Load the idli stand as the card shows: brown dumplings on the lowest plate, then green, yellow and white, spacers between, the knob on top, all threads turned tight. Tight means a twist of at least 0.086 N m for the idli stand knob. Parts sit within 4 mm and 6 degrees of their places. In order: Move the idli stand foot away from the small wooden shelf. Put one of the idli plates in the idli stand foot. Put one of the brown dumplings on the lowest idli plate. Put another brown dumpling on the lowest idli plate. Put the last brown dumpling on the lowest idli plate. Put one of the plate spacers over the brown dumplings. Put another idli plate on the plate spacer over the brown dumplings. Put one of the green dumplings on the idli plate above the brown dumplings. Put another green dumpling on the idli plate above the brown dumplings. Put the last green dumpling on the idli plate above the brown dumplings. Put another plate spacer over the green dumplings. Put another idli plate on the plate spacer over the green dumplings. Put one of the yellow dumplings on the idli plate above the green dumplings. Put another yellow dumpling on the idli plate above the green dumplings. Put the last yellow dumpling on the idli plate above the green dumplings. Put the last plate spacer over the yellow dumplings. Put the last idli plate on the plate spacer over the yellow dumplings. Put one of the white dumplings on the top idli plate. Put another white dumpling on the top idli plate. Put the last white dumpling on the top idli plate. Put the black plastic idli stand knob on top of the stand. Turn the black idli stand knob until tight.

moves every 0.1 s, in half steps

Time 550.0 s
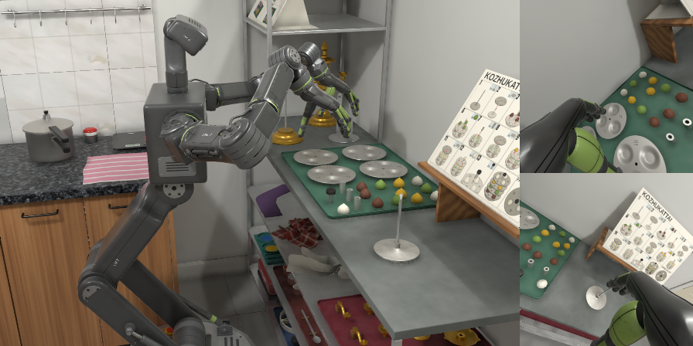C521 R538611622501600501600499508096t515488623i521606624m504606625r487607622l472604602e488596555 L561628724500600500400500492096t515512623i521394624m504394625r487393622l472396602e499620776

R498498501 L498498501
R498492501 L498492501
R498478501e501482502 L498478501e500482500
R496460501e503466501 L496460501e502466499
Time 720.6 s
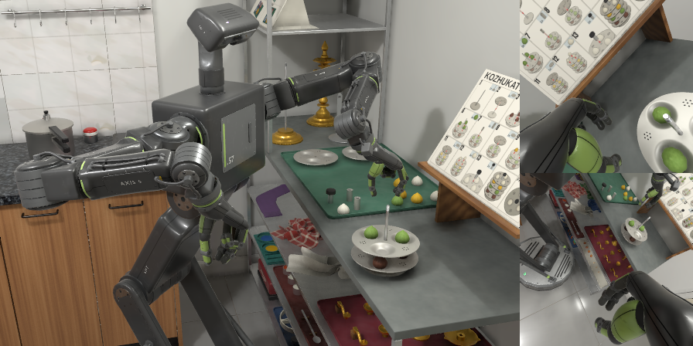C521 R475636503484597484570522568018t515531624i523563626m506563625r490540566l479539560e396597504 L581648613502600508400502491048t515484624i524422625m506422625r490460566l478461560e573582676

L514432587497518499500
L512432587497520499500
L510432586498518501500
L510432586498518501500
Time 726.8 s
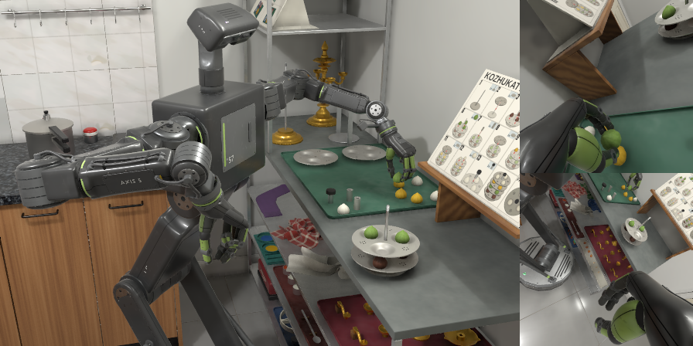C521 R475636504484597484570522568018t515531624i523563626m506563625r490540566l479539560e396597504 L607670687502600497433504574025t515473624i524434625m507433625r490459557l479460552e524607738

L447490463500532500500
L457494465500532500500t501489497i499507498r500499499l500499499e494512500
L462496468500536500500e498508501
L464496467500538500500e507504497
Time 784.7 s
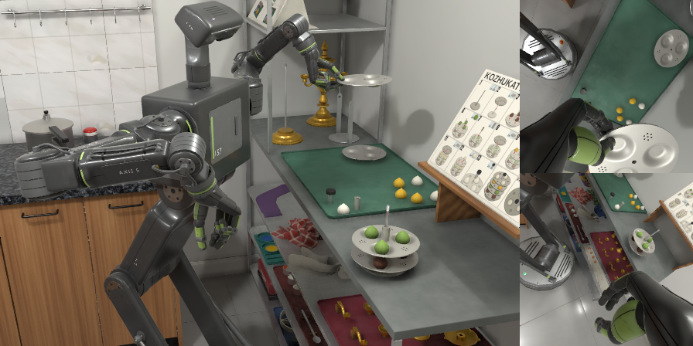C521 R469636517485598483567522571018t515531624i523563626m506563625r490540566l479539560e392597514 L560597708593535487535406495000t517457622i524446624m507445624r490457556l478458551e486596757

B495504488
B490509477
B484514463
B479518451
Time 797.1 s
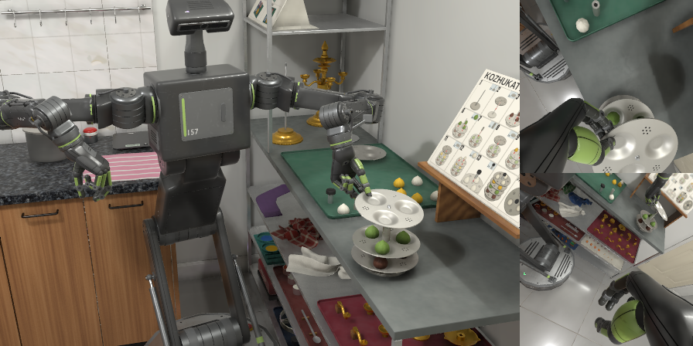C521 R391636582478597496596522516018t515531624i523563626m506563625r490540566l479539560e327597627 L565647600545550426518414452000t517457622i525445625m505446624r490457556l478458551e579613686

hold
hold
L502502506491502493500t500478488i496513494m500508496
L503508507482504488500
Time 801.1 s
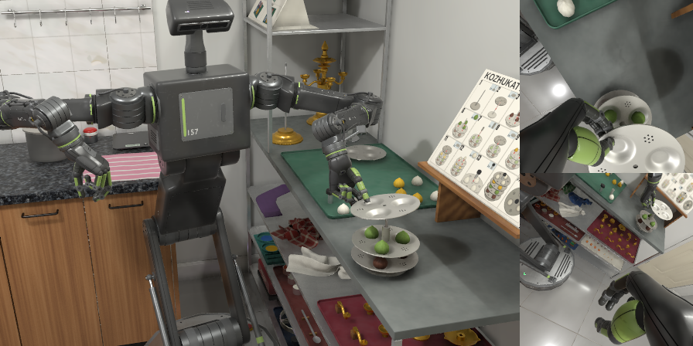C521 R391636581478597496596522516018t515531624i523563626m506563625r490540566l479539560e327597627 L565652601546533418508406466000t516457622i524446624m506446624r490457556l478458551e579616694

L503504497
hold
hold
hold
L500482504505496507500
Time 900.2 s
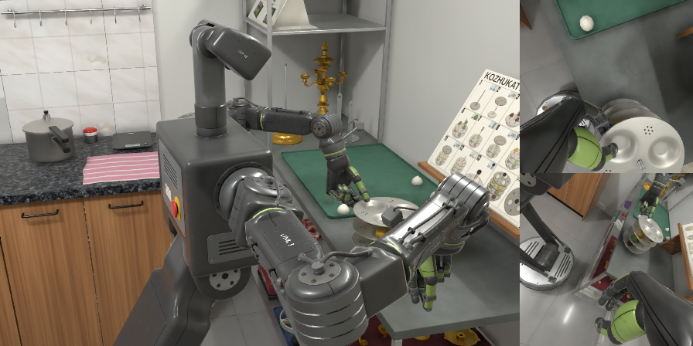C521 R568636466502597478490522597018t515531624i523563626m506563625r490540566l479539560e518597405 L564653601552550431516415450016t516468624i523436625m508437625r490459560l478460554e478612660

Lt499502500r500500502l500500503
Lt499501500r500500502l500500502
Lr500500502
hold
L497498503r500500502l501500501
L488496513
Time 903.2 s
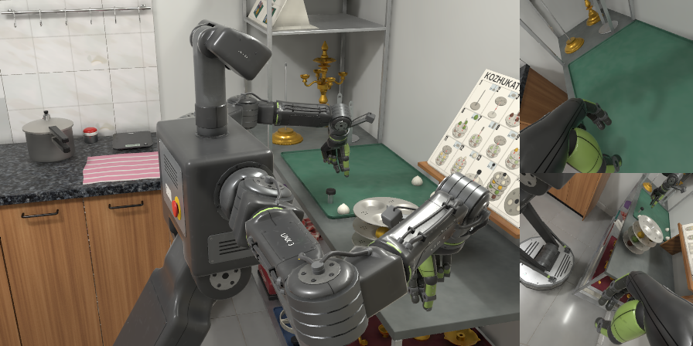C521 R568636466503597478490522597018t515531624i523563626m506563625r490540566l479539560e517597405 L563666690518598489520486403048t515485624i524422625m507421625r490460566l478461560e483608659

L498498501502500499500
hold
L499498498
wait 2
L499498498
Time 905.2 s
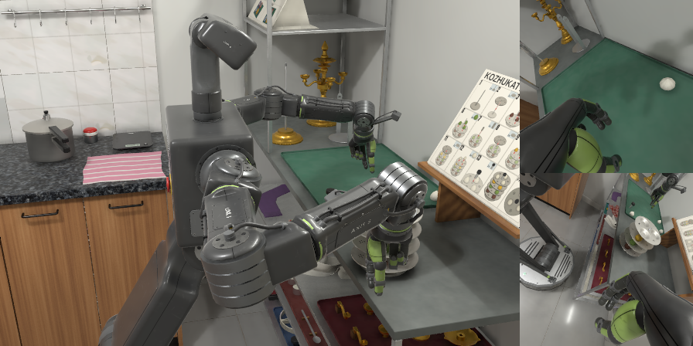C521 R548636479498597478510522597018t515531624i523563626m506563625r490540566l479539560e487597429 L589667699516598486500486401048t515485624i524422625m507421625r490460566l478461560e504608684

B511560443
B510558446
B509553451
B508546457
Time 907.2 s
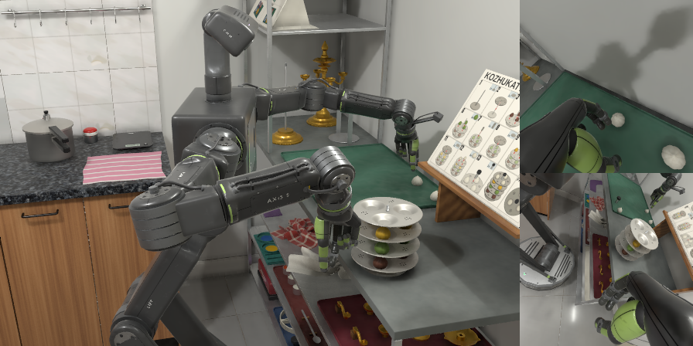C521 R529636498493597479533522592018t515531624i523563626m506563625r490540566l479539560e457597465 L625668707512598487472491404048t515485624i524422625m507421625r490460566l478461560e537609708

L525520559516512498500
L524520555516512498500
L518514542512510498500
L511508528507508497500
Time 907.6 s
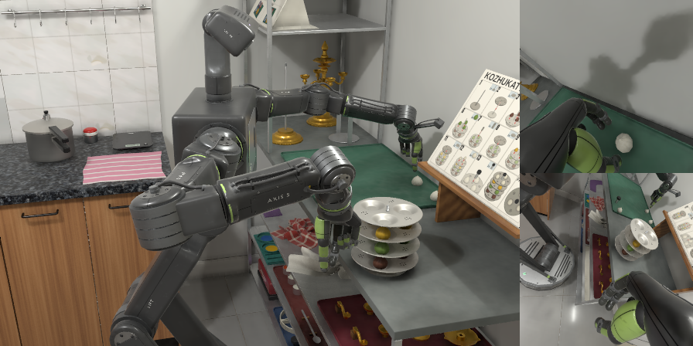C521 R529636498493597479533522592018t515531624i523563626m506563625r490540566l479539560e457597465 L630673718512599496464501407048t515485624i524422625m507421625r490460566l478461560e539611705

L504504516506504498500
hold
hold
hold
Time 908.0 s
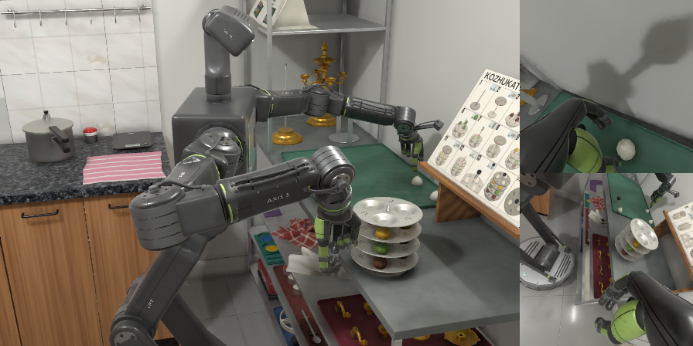C521 R529636498493597479533522592018t515531624i523563626m506563625r490540566l479539560e457597465 L631674720513599498462503407048t515485624i524422625m507421625r490460566l478461560e539612705

L500510496
L503524490
L504540488
L505548490
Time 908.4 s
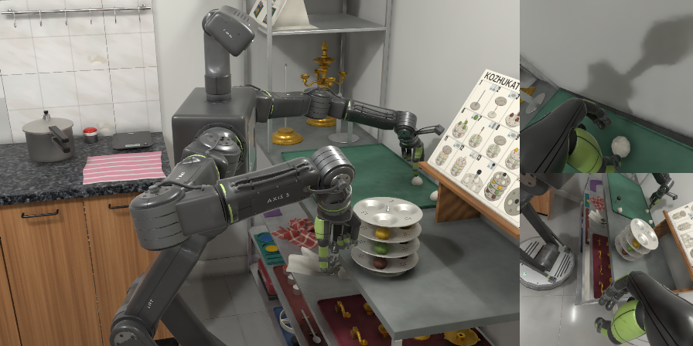C521 R529636498493597479533522592018t515531624i523563626m506563625r490540566l479539560e457597465 L631679718513599498462503407048t515485624i524422625m507421625r490460566l478461560e540615703

L502542495
L499530498499500498500t500494500i500505500m499505500
L498516501
L496508501m500505500e503498497
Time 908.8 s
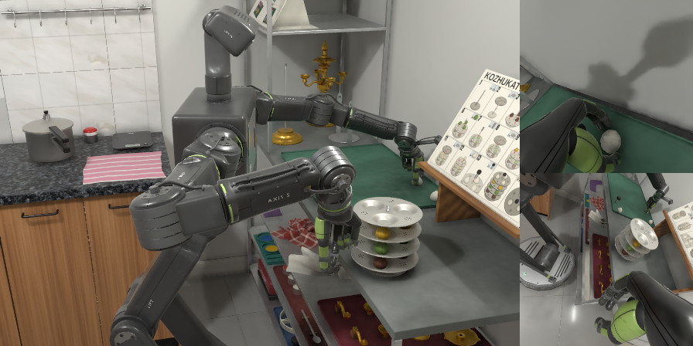C521 R529636498493597479533522592018t515531624i523563626m506563625r490540566l479539560e457597465 L632686718513599498462503407041t515481624i524425625m506425625r490460566l478461560e541618700

L497502499t500496500i500504500m500505500
Lt500496500i500504500m500505500
L499502498i500504500m500505500
L498502501t500496500i500504500m500505500
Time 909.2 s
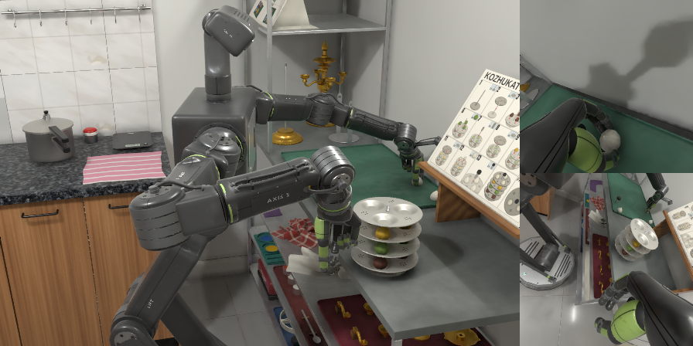C521 R529636498493597479533522592018t515531624i523563626m506563625r490540566l479539560e457596465 L632687718513599498462503407032t515477624i523430625m506430626r490460566l478461560e542618700

Lt500501500i500504500m500500499
Li500504500
Lt500497499i500501500m500503499
Lt501491498i500501499m500505499r500499498l501499498
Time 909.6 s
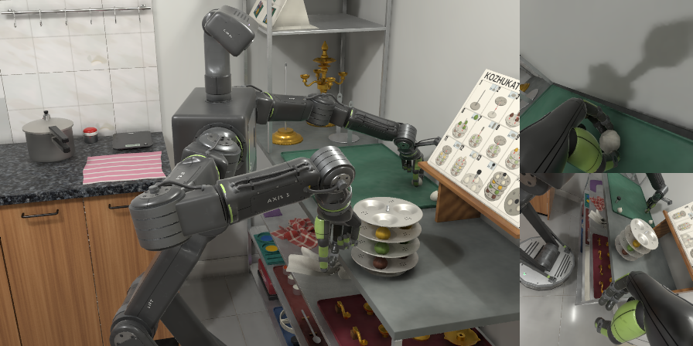C521 R529636498493597479533522592018t515531624i523563626m506563625r490540566l479539560e457596465 L632687718513599498462503407031t515478624i524433625m506431625r490460566l478461560e542618700

Lr500500497
Lt500491498i500502499l501500497
Lt500492499m500504499r500500497l501500497
Lt500492499i499503500m500505499r500500497
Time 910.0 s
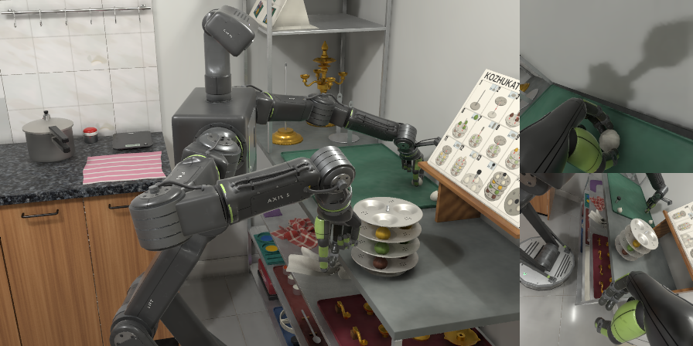C521 R529636498493597479533522592018t515531624i523563626m506563625r490540566l479539560e457596465 L632687718513599498462503407028t515475624i524432625m506432625r490460563l479461557e542618700

Lr500500497l500500498
Lr500500497l500500498
Lt501491498i500504499m500505498l500500498
Lm500506498r500499497l500499498
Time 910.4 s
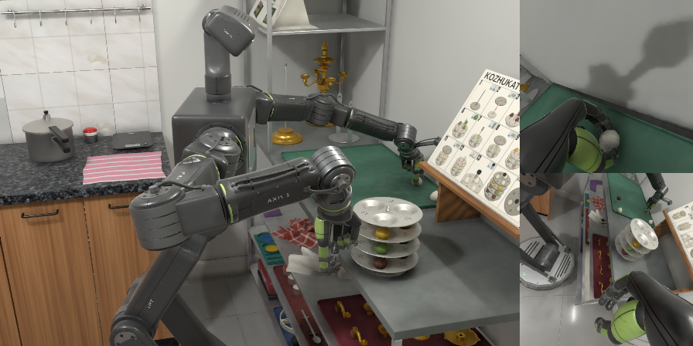C521 R529636498493597479533522592018t515531624i523563626m506563625r490540566l479539560e457596465 L632687718513599498462503407027t515474624i524433625m506433625r490460560l479461554e542618700

L496490501l500499498
L496472501r500499498
L494448496500502500500r500499498l500499498
L483426485500504500500
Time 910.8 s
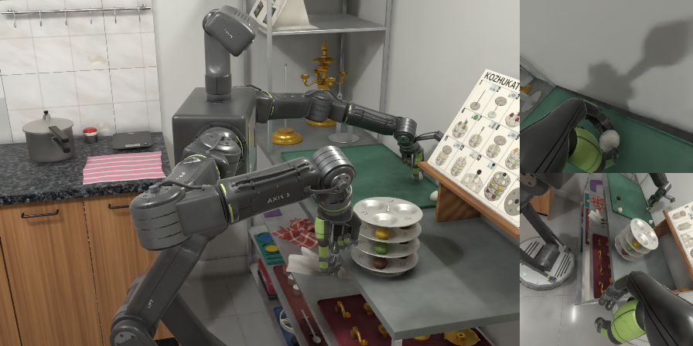C521 R529636498493597479533522592018t515531624i523563626m506563625r490540566l479539560e457596465 L631680717513599498461503408026t515474624i524434625m507433625r490459557l478459551e540615702

L464422469500510500500
L447434452500518500500t501491498r500498499l500499500
L436446439498524501500t501490498i499504499m499506498
L432450434499526503500e450474543
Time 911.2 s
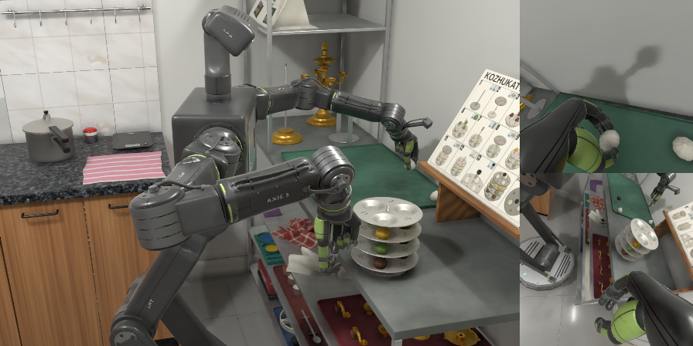C521 R529636498493597479533522592018t515531624i523563626m506563625r490540566l479539560e457596465 L620667706513599496449504414025t515474624i524434625m506434625r490457556l478458551e530609713

L431450432499526503500e451472538
L430452431498526501500
L428452431498526501500
L431450432498526501500
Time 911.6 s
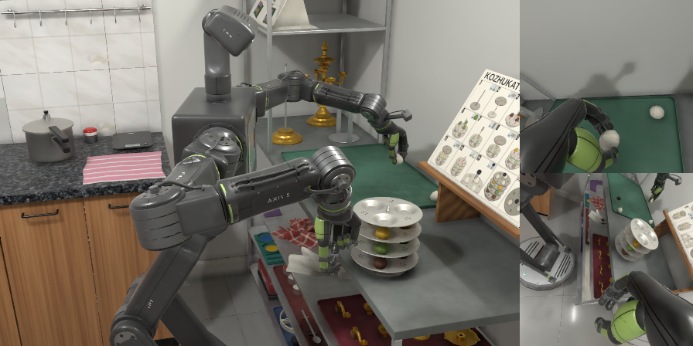C521 R529636498493597479533522592018t515531624i523563626m506563625r490540566l479539560e457597465 L605656692512599494434504425025t515473624i523434625m506434625r490457556l478458551e520604721

L433452432499526503500
L434452429499526503500
L438454423499526503500
L444456417500526500500
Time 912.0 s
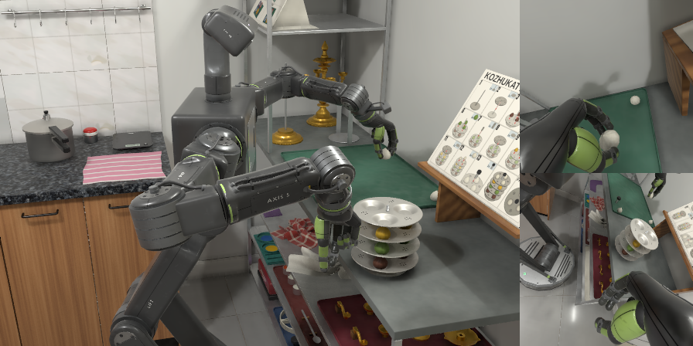C521 R529636498493597479533522592018t515531624i523563626m506563625r490540566l479539560e458597465 L592646676511599492421504439024t515473624i523434625m506434625r490457556l478458551e516602723

L451462412501526502500e516486492
L458466407499528503500e530482482
L465470404499528503500e542486475
L473474401498526501500e553486465
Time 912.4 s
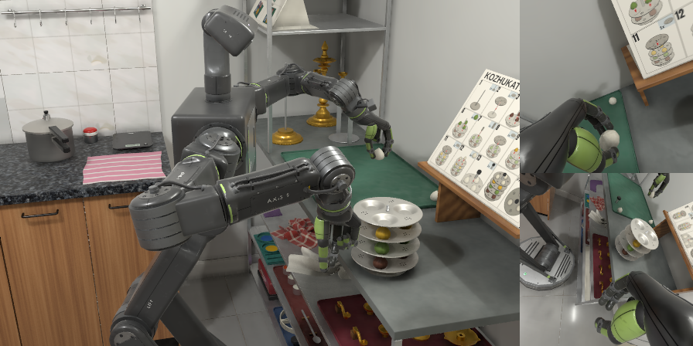C521 R529636498493597479533522592018t515531624i523563626m506563625r490540566l479539560e458596465 L584640656509599490411503455024t515473624i523434625m506434625r490457556l478458551e521599720

L480476398498528501500
L488480397500532500500
L494484395500534500500
L498488396498534501500t500490498i500505499e559490443
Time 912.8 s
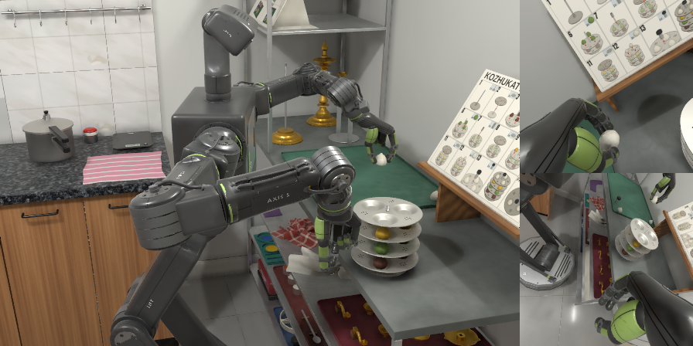C521 R529636498493597479533522592018t515531624i523563626m506563625r490540566l479539560e457596465 L581636636507599489403504474024t515473624i523434625m506434625r490457556l478458551e534597710

L503492398498534501500e554486440
L507494396500534500500
L512496397500532500500
L516498397497530499500
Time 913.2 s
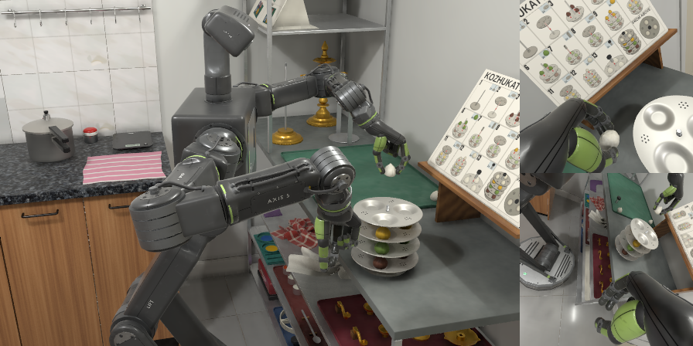C521 R529636498493597479533522592018t515531624i523563626m506563625r490540566l479539560e458597465 L583635611502599488400503501024t515473624i524434625m506434625r490457556l478458551e546595696

L520500402497528499500
L522502408497526499500e534498433
L520502424497522499500
L514502447499516498500
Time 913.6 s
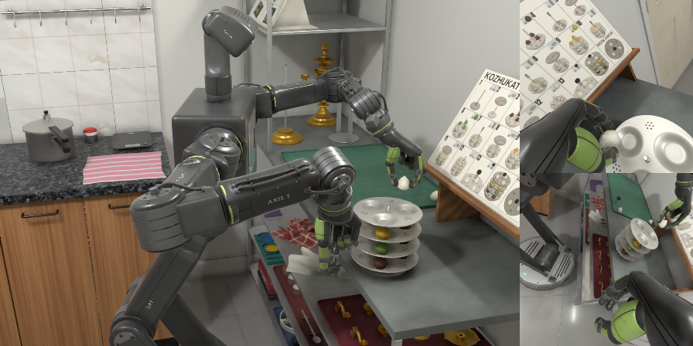C521 R529637498493597479533522592018t515531624i523563626m506563625r490540566l479539560e457597465 L588636592500599487402503519024t515473624i524434625m506434625r490457556l478458551e554595682

L508500471499508498500
hold
hold
hold
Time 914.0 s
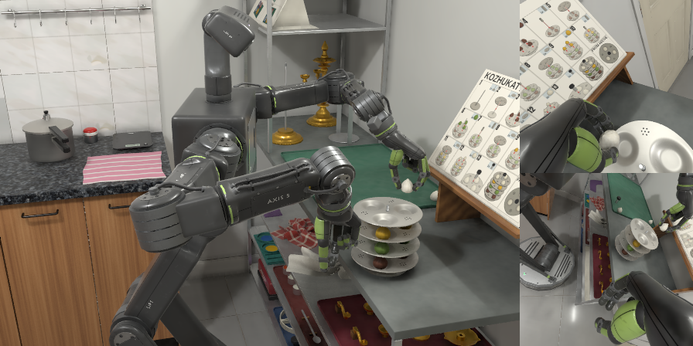C521 R529636498493597479533522592018t515531624i523563626m506563625r490540566l479539560e457597465 L589636589500599487402503521024t515473624i524434625m506434625r490457556l478458551e555595679

hold
hold
hold
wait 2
L496512501500502500500
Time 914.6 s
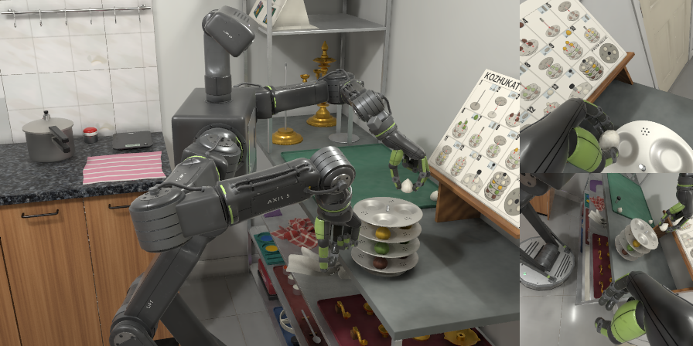C521 R529636498493597479533522592018t515531624i523563626m506563625r490540566l479539560e457597465 L589637589501599487402503521024t515473624i524434625m506434625r490457556l478458551e555596679

L496528500
L496544500
L496548501
L496544501
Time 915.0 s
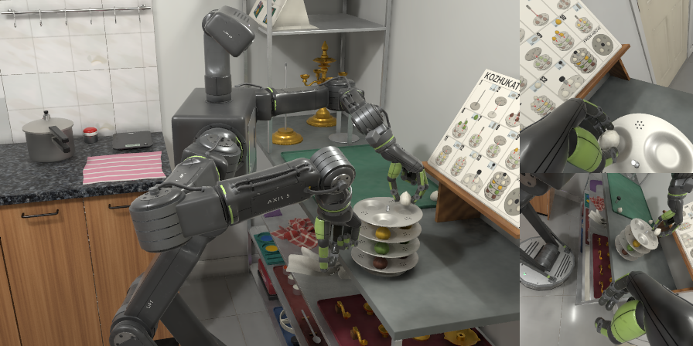C521 R529637498493597479533522592018t515531624i523563626m506563625r490540566l479539560e457597465 L588645589500599487403503522024t515473624i524434625m506434625r490457556l478458551e555600679

L497532503
L497516503
L499504503t501493498i499503499
Lt500498500i500501500m500502500
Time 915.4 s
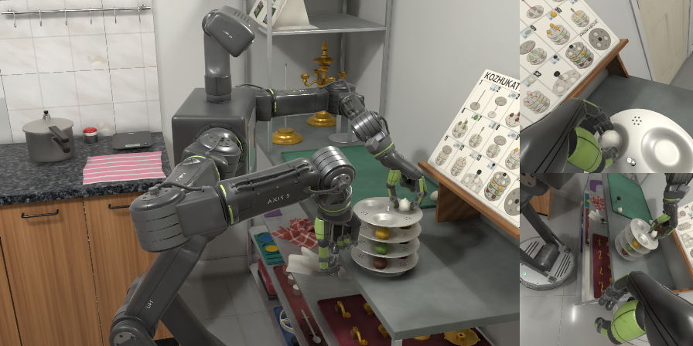C521 R529636498493597479533522592018t515531624i523563626m506563625r490540566l479539560e457597465 L588650589500599487403503522024t515473624i524434625m506434625r490457556l478458551e555603679

Lt500501500i500499500m500499500
Lt500502500i500497500m500497500
hold
Lt500501500
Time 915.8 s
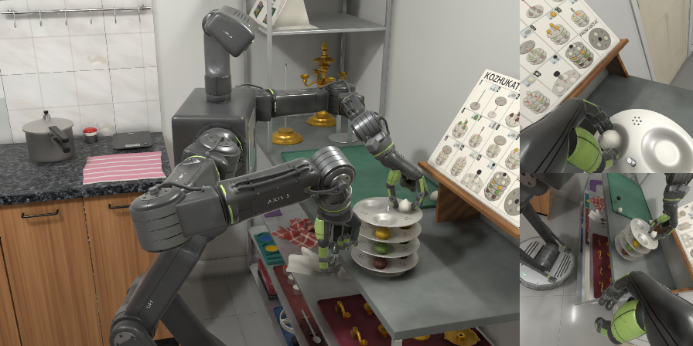C521 R529636498493597479533522592018t515531624i523563626m506563625r490540566l479539560e457597465 L588650589500599487403503522029t515475624i524432625m506432625r490457556l478458551e555603679

Lt500503500i500498500m500498500
L496494501
L496492501t500505500i500497500m500496500r500501501l500501501
L499488503i500497500r500501502l500500503
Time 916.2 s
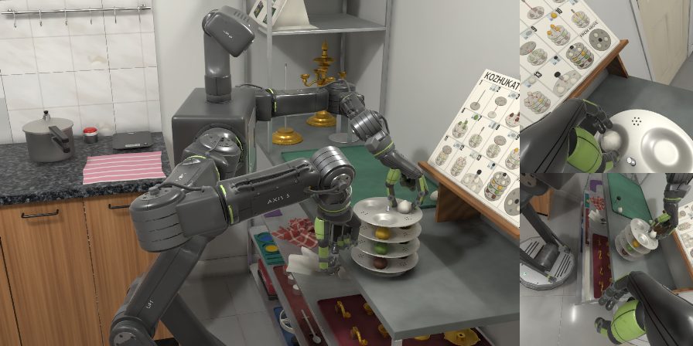C521 R529636498493597479533522592018t515531624i523563626m506563625r490540566l479539560e457597465 L588649589500599487403503522035t515479624i524429625m506428625r490458556l478459552e555603679

L499488503r500502506l500501504
L499490503i500498500m500498500r500501504l501502506
Lr500503504
Lr500502503l500500502
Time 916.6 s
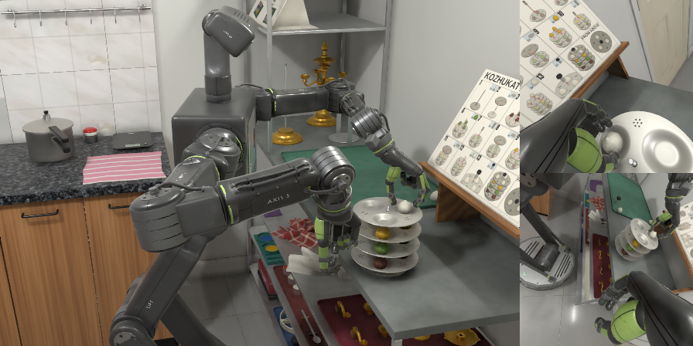C521 R529636498493597479533522592018t515531624i523563626m506563625r490540566l479539560e457597465 L588647589500599487403503522039t515480624i524426625m506426625r490460562l478461558e555602679

Lr500501503l500500502
L499496503
L499480503r500499503l501501502
L496462506t500504500i500495500m501496500r500499502e499476503
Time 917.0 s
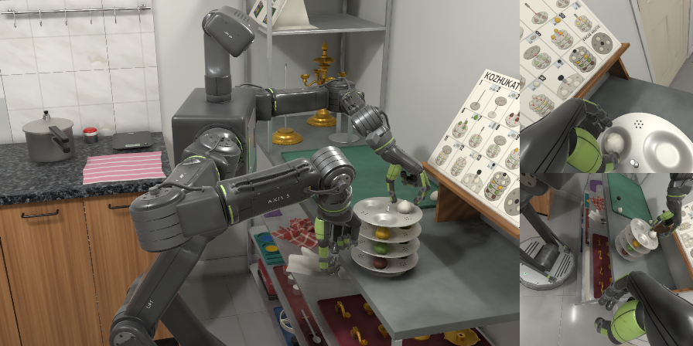C521 R529636498493597479533522592018t515531624i523563626m506563625r490540566l479539560e457597465 L588645589500599487403503522040t515480624i524426625m506426625r490460565l479461559e555602679

L492454524500492500500e494468513
L486458548501484502500
L478480575503474501500
L473504596503468501500
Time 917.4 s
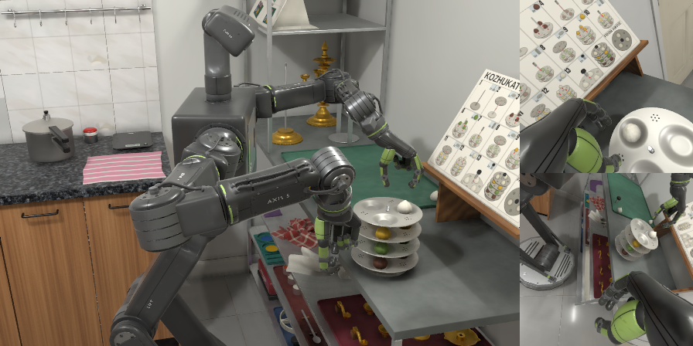C521 R529637498493598479533522592018t515531624i523563626m506563625r490540566l479539560e457596465 L586639598501599488401503511047t514484624i524422625m507422625r490460566l479461560e553597685

L472518605503464501500
L470522606503464503500e464506561
L469528602503464503500e461508560
L465534599503466501500e455512562
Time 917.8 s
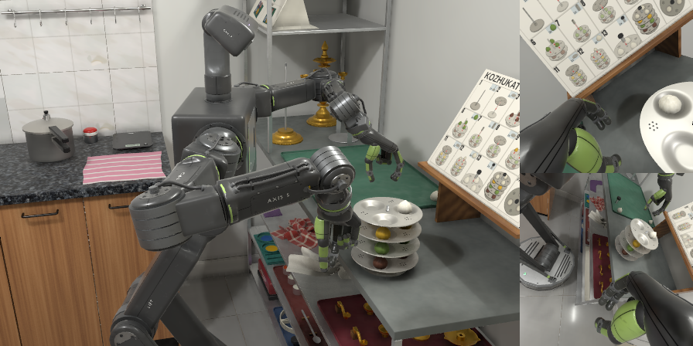C521 R529636498493598479533522592018t515531624i523563626m506563625r490540566l479539560e457596465 L579644623503599490402502482048t514484624i524422625m507422625r490460566l479461560e545598699

L462542596504470500500
L463548592505470502500
L461550588505468502500
L460554586508466503500
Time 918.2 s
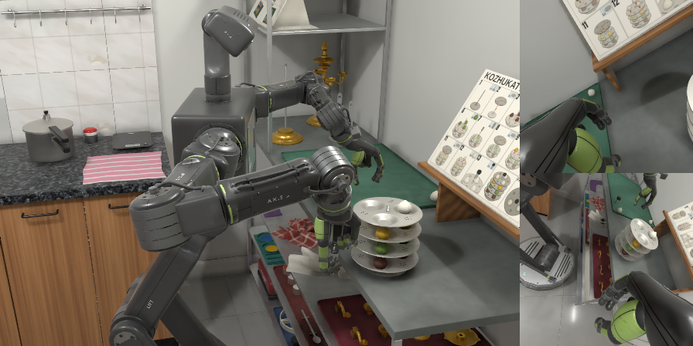C521 R529636498493597479533522592018t515531624i523563626m506563625r490540566l479539560e458597465 L572655642504600494409502459048t514484624i524422625m507422625r490460566l479461560e534603710

L461558582508466503500
L460560580508466503500
L461560575508468503500e461518528
L465556569507472502500e463514525
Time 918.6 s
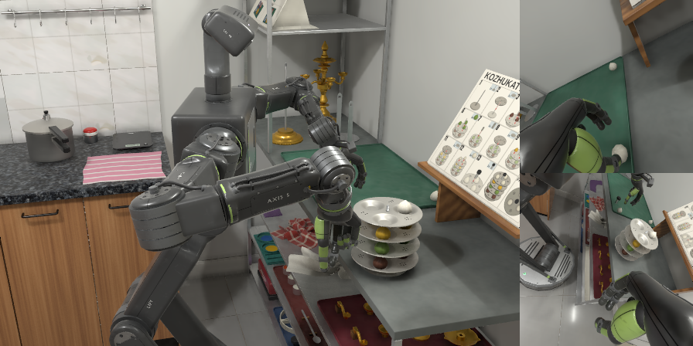C521 R529636498493597479533522592018t515531624i523563626m506563625r490540566l479539560e458597465 L564668659503600500421502439048t514484624i524422625m507422625r490460566l479461560e526608717

L472544554504480500500e469510519
L479530534503486501500
L489514517
hold
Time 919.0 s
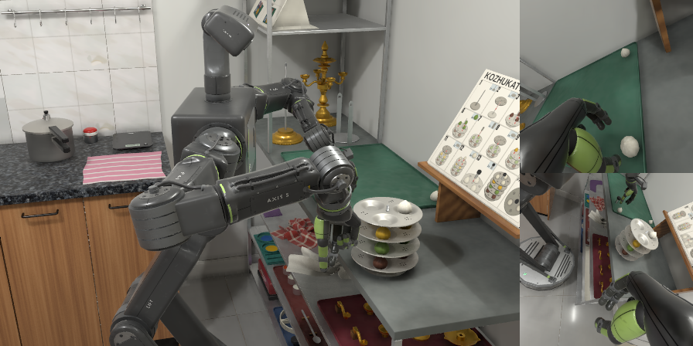C521 R529636498493597479533522592018t515531624i523563626m506563625r490540566l479539560e458597465 L560674666502600502427503432048t514484624i524422625m507422625r490460566l479461560e521610720

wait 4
L500498500
hold
hold
hold
L499512492
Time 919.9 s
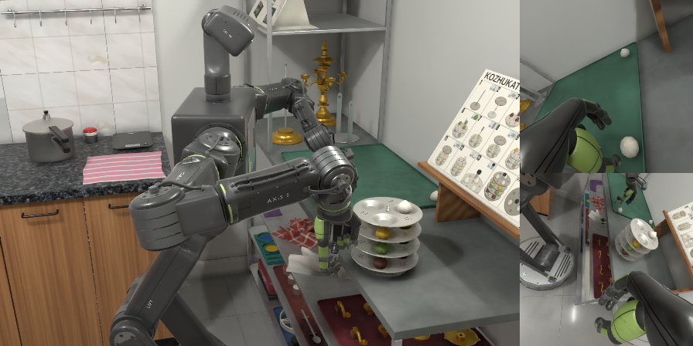C521 R529636498493597479533522592018t515531624i523563626m506563625r490540566l479539560e458597465 L560674665502600502426503432048t514484624i524422625m507422625r490460566l479461560e521610720

L501526485500498500500
L501540485
L500548489
L503540497
